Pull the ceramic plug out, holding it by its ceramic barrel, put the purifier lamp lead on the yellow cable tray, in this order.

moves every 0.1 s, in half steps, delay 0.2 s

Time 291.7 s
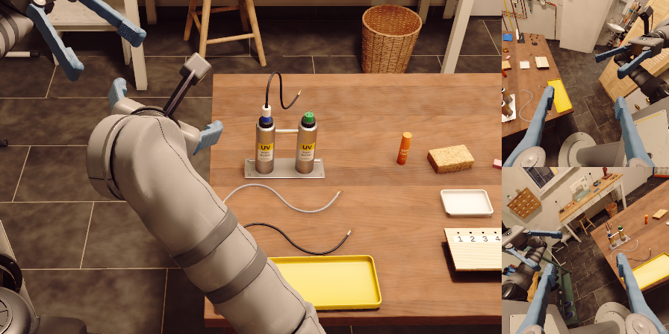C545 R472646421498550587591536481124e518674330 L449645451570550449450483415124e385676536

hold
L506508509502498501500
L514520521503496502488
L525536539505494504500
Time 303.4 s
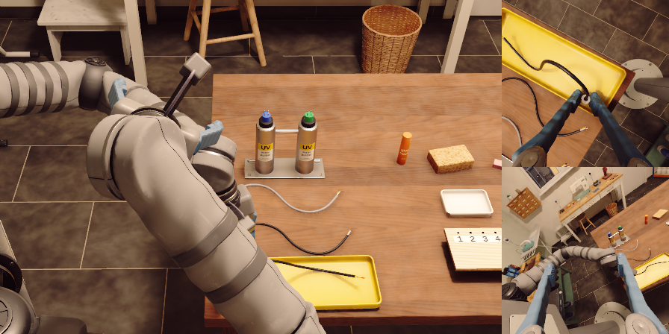C545 R472646421498550587591536481124e518674330 L496763443520597487408515465016e423702509

hold
hold
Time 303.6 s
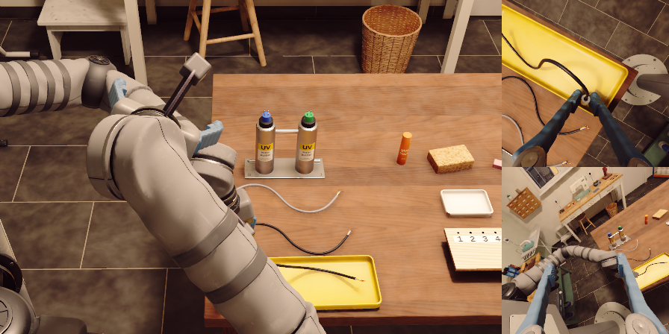C545 R472646421498550587591536481124e518674330 L496763443520597490408516465016e424701509

L500500500500500500517
hold
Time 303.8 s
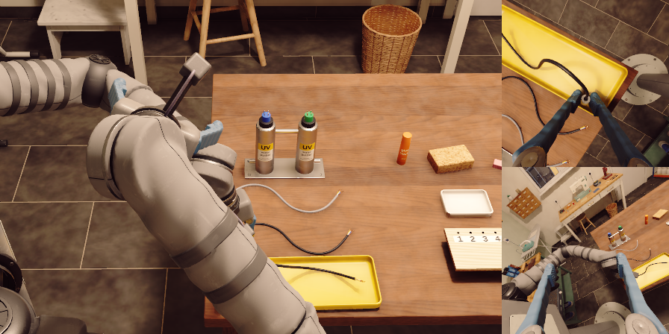C545 R472646421498550587591536481124e518674330 L496763443520597490408516465016e424701509

hold
hold
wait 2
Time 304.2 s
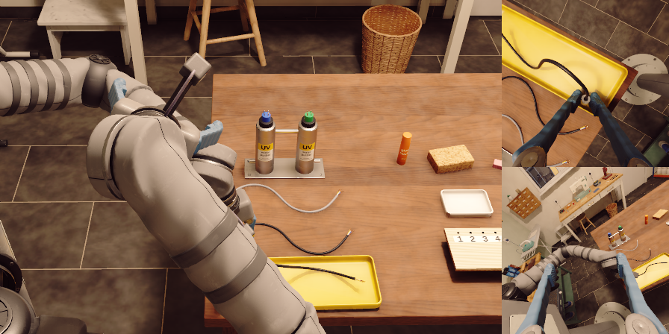C545 R472646421498550587591536481124e518674330 L496763443520597490408516465030e424701509

L500490500
L500472503
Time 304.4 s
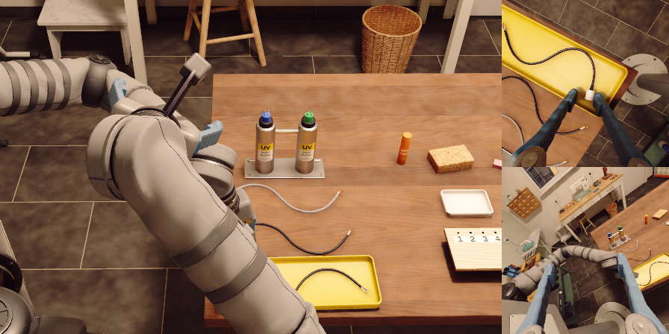C545 R472646421498550587591536481124e518674330 L496763443520597490408516465034e424701509

L500448507494500501508
L500428510484500501500
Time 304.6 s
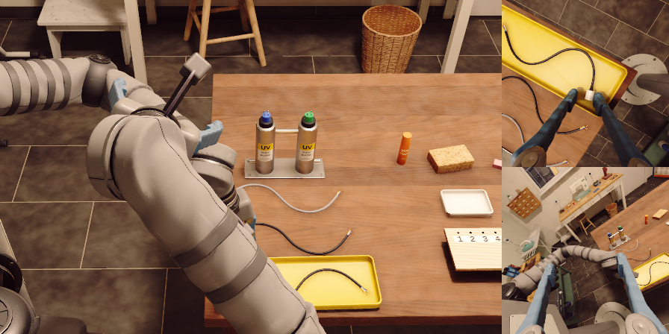C545 R472646421498550587591536481124e518674330 L496761443520597490408516465034e424700509

L499416514474500501522
L499408517468500499500
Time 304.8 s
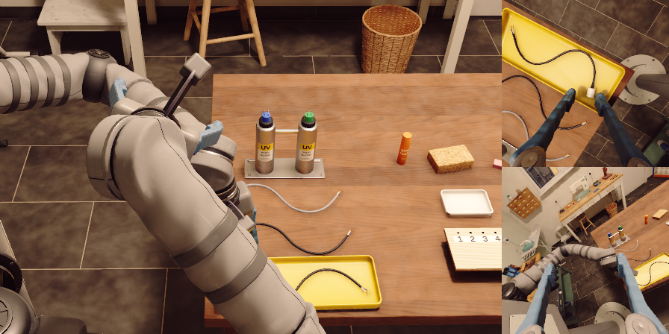C545 R472646421498550587591536481124e518674330 L496755444520597486408514465042e423697511

L500408520464500498523
L498414519466500499500
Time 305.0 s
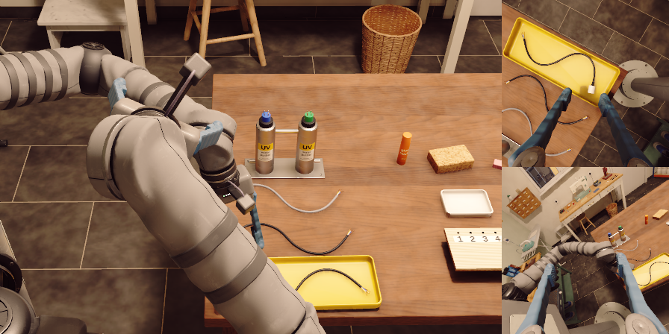C545 R472646421498550587591536481124e518674330 L496747445521595477408511463064e420695515

L499426517470500500511
L500440513476500499500e476504515
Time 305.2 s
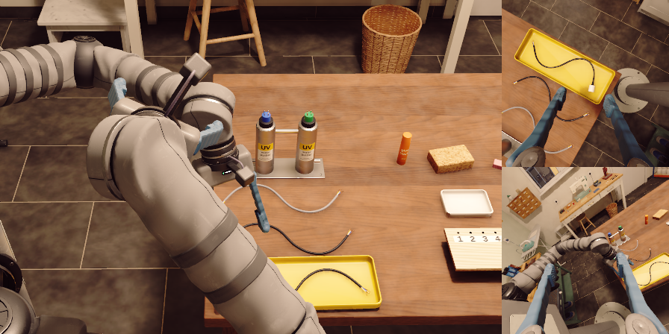C545 R472646421498550587591536481124e518674330 L496739447521592467408507462080e416695518

L500460510483500499500
L499480504
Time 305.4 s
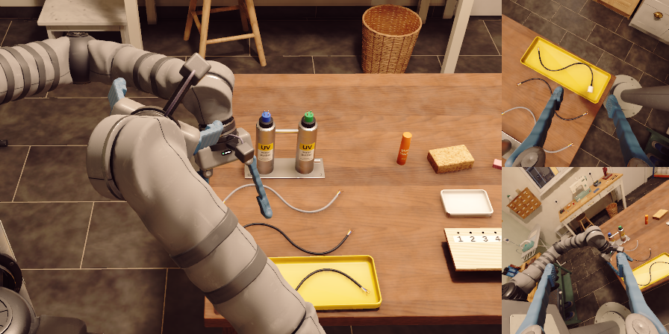C545 R472646421498550587591536481124e518674330 L496733449521589460408505462090e414694519

hold
hold
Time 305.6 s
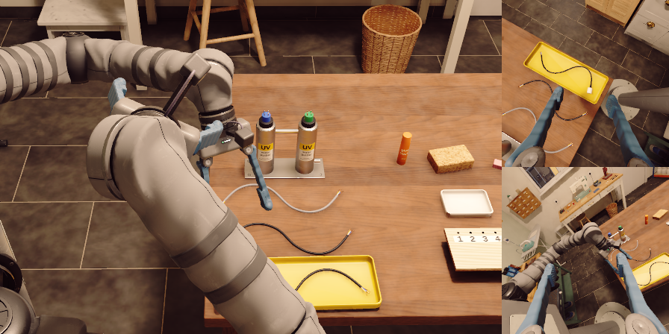C545 R472646421498550587591536481124e518674330 L496730449521587456408503462090e413695520

hold
hold
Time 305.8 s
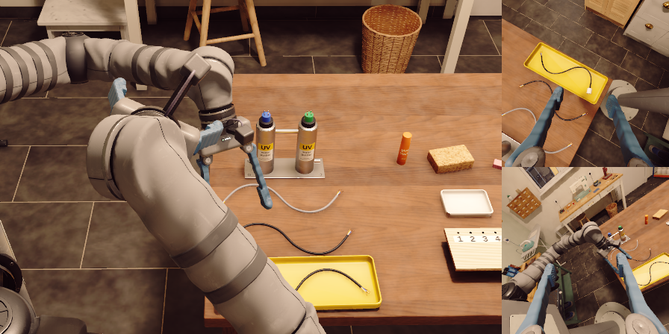C545 R472646421498550587591536481124e518674330 L496730449521587456408503462090e413695520

hold
hold
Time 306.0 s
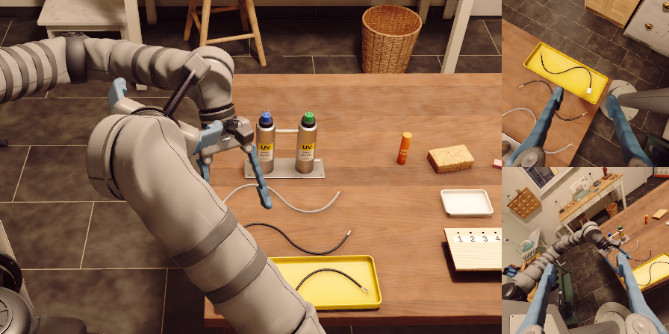C545 R472646421498550587591536481124e518674330 L496730449521587456408503461090e413695520

hold
hold
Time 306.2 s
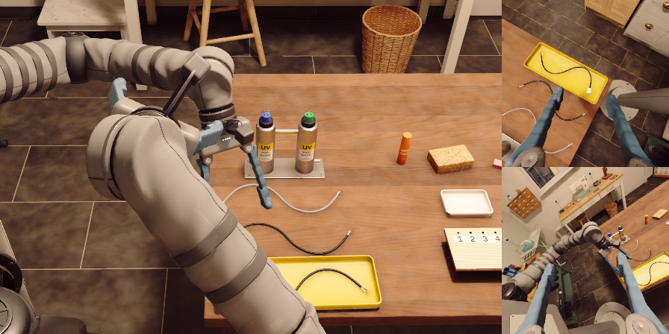C545 R472646421498550587591536481124e518674330 L496730449521587456408503461090e413695520

hold
hold
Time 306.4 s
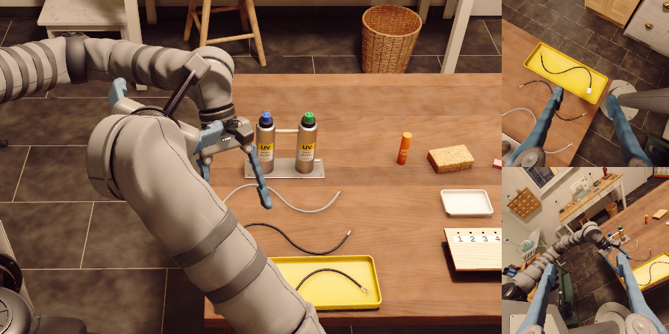C545 R472646421498550587591536481124e518674330 L496730449521587456408503461090e413695520

done
